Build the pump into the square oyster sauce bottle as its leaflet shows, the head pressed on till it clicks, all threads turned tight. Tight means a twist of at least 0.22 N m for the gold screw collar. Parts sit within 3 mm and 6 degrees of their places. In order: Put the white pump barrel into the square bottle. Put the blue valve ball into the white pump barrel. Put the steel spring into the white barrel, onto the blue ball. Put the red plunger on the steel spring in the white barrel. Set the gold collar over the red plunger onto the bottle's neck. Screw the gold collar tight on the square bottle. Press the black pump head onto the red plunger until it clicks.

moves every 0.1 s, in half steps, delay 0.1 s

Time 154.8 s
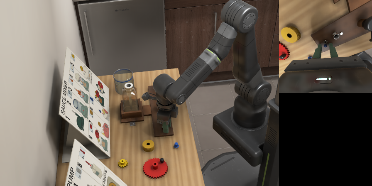C541 R504816551500600500533500594026e574703578

R500500503
hold
hold
R502498501500500500483
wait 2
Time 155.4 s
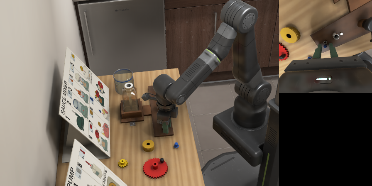C541 R504817551500600500533500594026e574703578

R502500501
hold
hold
R502500501500500500497
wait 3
R499478504
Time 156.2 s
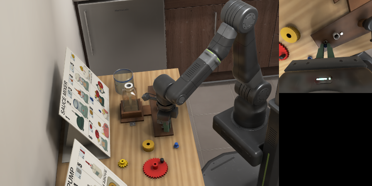C541 R504817551500600500533500594010e574703578

R494452508
R478426521
R461412534
R447408546
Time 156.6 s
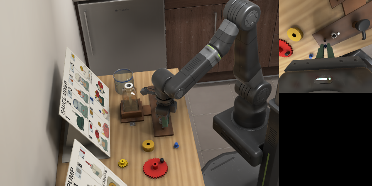C541 R501805554500600500533500594010e577701582

R443414552
R437422556
R432426560
R428432562
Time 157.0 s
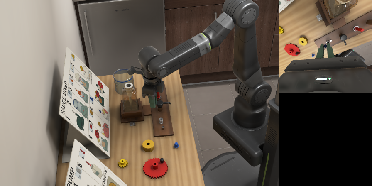C541 R490789563500600500533500594010e575701584

R427440563
R428456562
R436474558
R455500542
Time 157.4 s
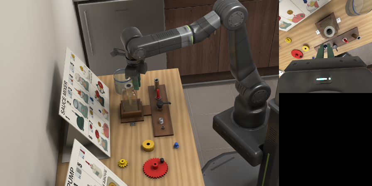C541 R472776577500600500533500594010e562705586

R475520524
R491522509
R498514503
hold
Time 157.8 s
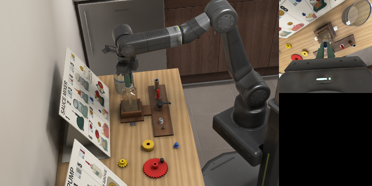C541 R467779582500600500533500594010e559707586

hold
hold
R503500500499500502511
hold
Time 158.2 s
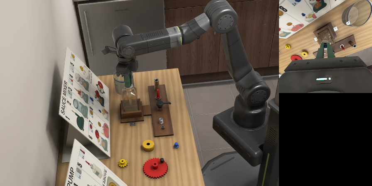C541 R467780582500600500533500594010e559707586

R502498501500500500500
R502498501
hold
hold
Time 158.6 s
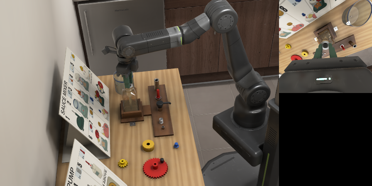C541 R467780582500600500533500594021e559707586

hold
hold
R512486494500498500505
R528474485
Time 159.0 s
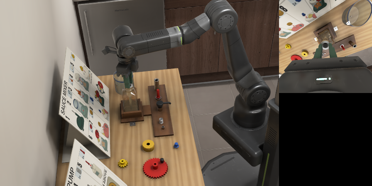C541 R467780582500600500533500595021e559707586

R555472468500496500500
R580484451500496500500
R593508443500494500500
R591530445500494500500
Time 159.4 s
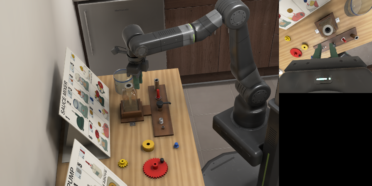C541 R483776572500600500529500596026e573702586

R580556451500494500500
R566574459498494499500
R550590472498494499500
R533592482
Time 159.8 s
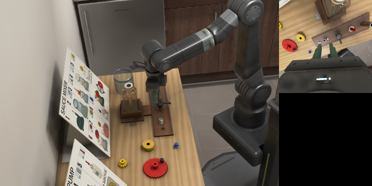C541 R496789564500600500526500597026e580700586

R519578491500496500500
R508556499
R503534502
R502516501
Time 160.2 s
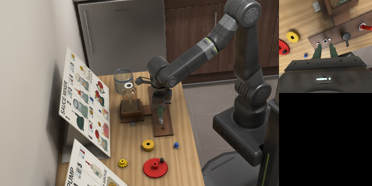C541 R499805562500600500523500597026e577701584

R502504501
R502500501
hold
hold
R500504503500486500500
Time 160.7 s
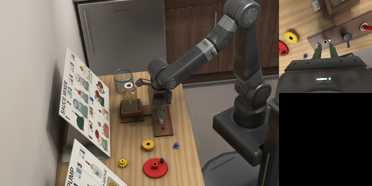C541 R499805562500600500523500597026e577701584

R500510500500472500500
R500516500500466500500
R500520500500468500500
R502526501500480500500
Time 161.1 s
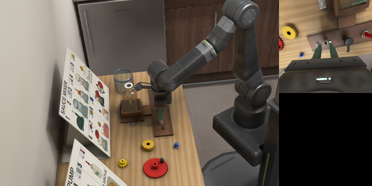C541 R499809562500600500502500600026e575702583

R502528501
R502520501
R500510503
R500504503
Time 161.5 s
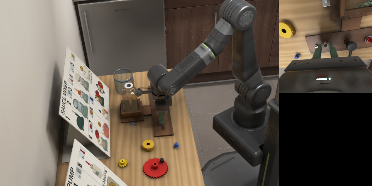C541 R499813562500600500498500600026e573702582

hold
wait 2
R502498501500500500486
hold
hold
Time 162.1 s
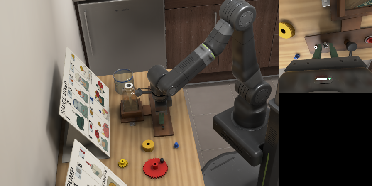C541 R499813562500600500499500600026e573702582

hold
hold
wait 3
R502480501
R502456501
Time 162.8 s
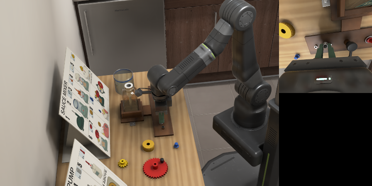C541 R499812562500600500499500600015e574702582

R499428504
R494408505
R481402513
R466404523
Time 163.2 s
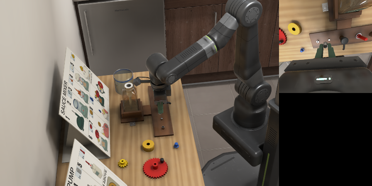C541 R498797562500600500498500600015e579701585

R451414534
R441424541
R432436547
R425446549
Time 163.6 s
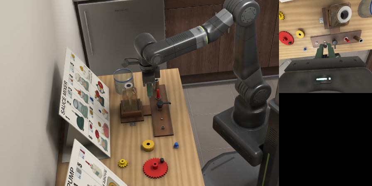C541 R487779569500600500499500600015e577701586

R424462551
R428476549499500502500
R445494539
R464508526
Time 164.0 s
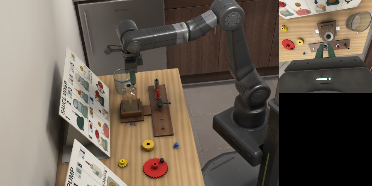C541 R471772580500600499498501600015e564704586

R483512513
R495508504
R502504501
hold
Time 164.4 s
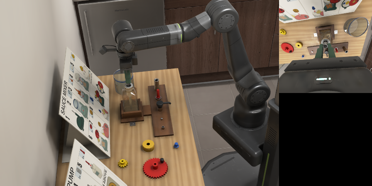C541 R467774582500600500498500600015e560706586

hold
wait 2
R503508500
R504516501
R504522501
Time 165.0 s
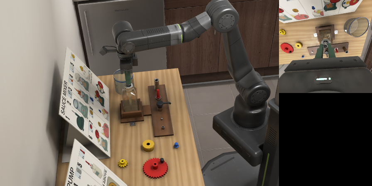C541 R467776582500600500498500600015e560706586

R504520501
R502514501
R502506501
hold
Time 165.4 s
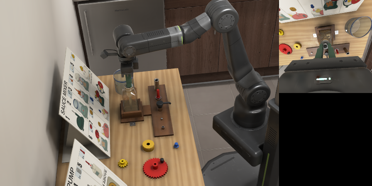C541 R468779582500600500498500600015e560706586

hold
hold
hold
R502500501500500500511
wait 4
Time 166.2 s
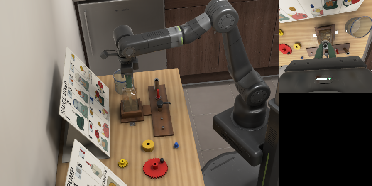C541 R468780582500600500498500600027e559706586

hold
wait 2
R509486504500496500500
R521476512500490500500
R545478527500482500500
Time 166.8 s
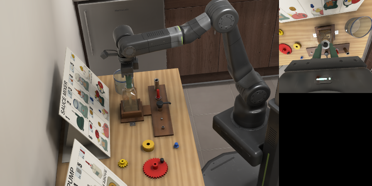C541 R469778582500600500496500600026e561705587

R567488541500476500500
R581504549500470500500
R583520550500468500500
R578538549500468500500
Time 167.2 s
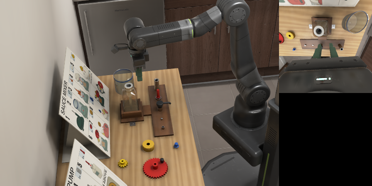C541 R480777590499600499481500598026e572702590

R570552543500468500500
R554566534501470498500
R538570523501474498500
R521558512500482500500
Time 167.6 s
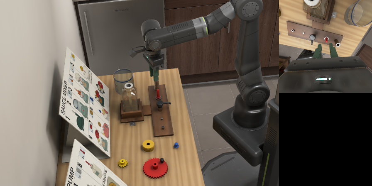C541 R495787598500600499458501591026e582699593

R510540507500490500500
R503524502
R502512501500498500500
hold
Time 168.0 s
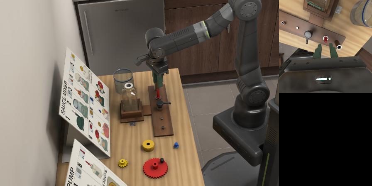C541 R497797600500600499450501587026e581700594

R502500501
hold
hold
R502520501
R502540501
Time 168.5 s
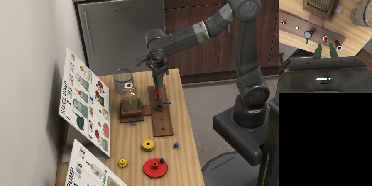C541 R497798600500600499450501587026e581700593

R500546500
R502540501
R502528501
R502514501
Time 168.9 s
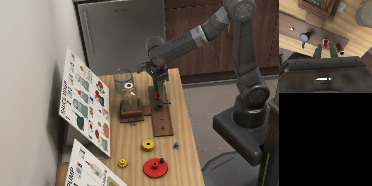C541 R497807600500600499450501587026e577701593

R502504501
hold
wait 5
R502496501
hold
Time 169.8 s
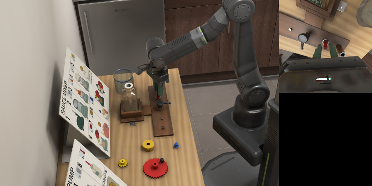C541 R497809600500600499450501587026e576701593

hold
hold
R501500498500500500482
hold
R502500501
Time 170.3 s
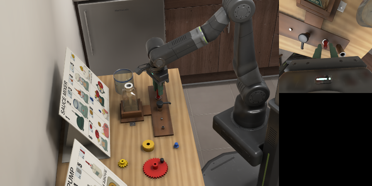C541 R497808600500600499450501587026e576701593

hold
hold
hold
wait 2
R502480501
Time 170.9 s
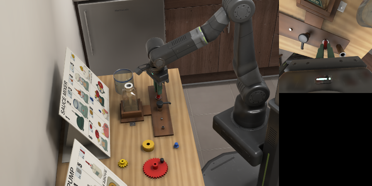C541 R497808600500600499450501587011e575701593

R500456500
R497430498
R490412493
R479402488
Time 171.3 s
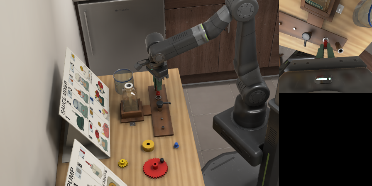C541 R497800600500600499450501587011e579700593

R470404481
R459410475
R449418468
R436430462
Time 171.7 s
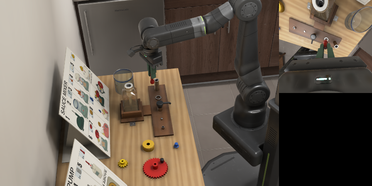C541 R490780596500600499450500587011e580700593

R430442457
R427462455
R430478457
R446498469
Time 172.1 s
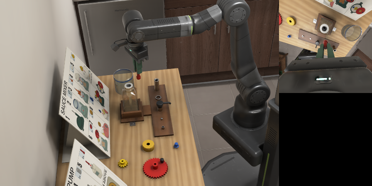C541 R476767587500600500450501587011e568703589

R466512478
R485516489
R495510496
R502504501
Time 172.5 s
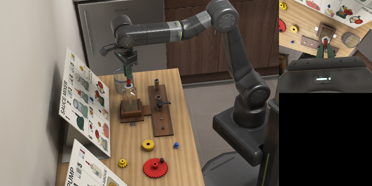C541 R467769581500600500450501587011e560706586

hold
hold
hold
R503508502
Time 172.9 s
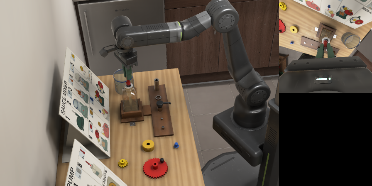C541 R467769581500600499450501587011e560706586

R503518502
R503522502
R502520501
R502514501
